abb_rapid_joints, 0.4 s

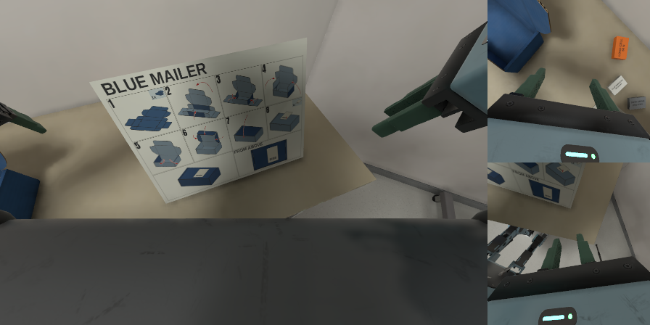R joints 153 59 -85 136 -68 92 30, 366 -214 265, 24 9 -97, 74 -66 12, 31. L joints 142 89 -88 142 -101 108 96, 369 428 202, 32 35 -88, 75 -67 0, 86. Torso joints 342. Base. Head 0 62. Camera 200 0 444, 47 0 -88, 0 -100 0
T_ROB_R: MoveAbsJ [152.9,59.4,-85.3,135.8,-68.4,92.2,29.6], vmax, fine, tool0;
T_ROB_R: g_MoveTo 30.5;
T_ROB_L: MoveAbsJ [141.7,88.6,-88.4,142.0,-101.3,107.6,95.9], vmax, fine, tool0;
T_ROB_L: g_MoveTo 86.2;
Set_torso [342.4];
Set_base [0.0,0.0,0.0];
Set_head [0.0,62.0];

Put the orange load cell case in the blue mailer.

T_ROB_R: MoveAbsJ [153.0,59.5,-85.3,135.9,-68.3,92.2,29.7], vmax, fine, tool0;
T_ROB_L: MoveAbsJ [141.7,88.7,-88.4,142.1,-101.2,107.6,95.9], vmax, fine, tool0;
Set_base [2.3,-15.4,-0.6];
Set_head [-0.1,61.9];
